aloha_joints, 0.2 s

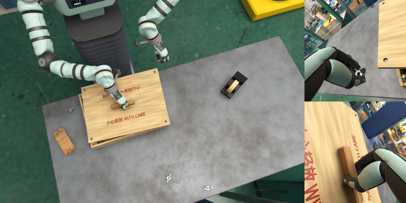R joints 61 17 -49 77 53 -87 62, 574 16 989, 6 -7 -100, 93 37 3, 15, tips 18 27 103, 16 57 106, 3 52 105. L joints 112 72 -122 131 80 -83 146, 428 269 1054, 0 0 -100, -84 -54 0, 10, tips 13 -28 105, 18 -51 105, 4 -50 105. Torso joints 335. Base. Camera 945 44 2091, -29 10 -95, 31 95 1
[1.956, 1.258, -2.129, 2.281, 1.389, -1.446, 2.554, 0.12, 0.013, -0.028, 0.105, 0.018, -0.051, 0.105, 0.004, -0.050, 0.105, 1.070, 0.292, -0.854, 1.352, 0.933, -1.510, 1.084, 0.18, 0.018, 0.027, 0.103, 0.016, 0.057, 0.106, 0.003, 0.052, 0.105, 0.335, 0.000, 0.000, 0.000]

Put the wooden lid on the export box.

[1.957, 1.257, -2.129, 2.283, 1.389, -1.448, 2.557, 0.00, 0.015, -0.046, 0.098, 0.017, -0.038, 0.100, 0.004, -0.045, 0.103, 1.063, 0.286, -0.858, 1.348, 0.918, -1.510, 1.099, 0.01, 0.006, 0.056, 0.089, 0.017, 0.030, 0.093, 0.003, 0.044, 0.102, 0.336, 0.000, 0.000, 0.000]
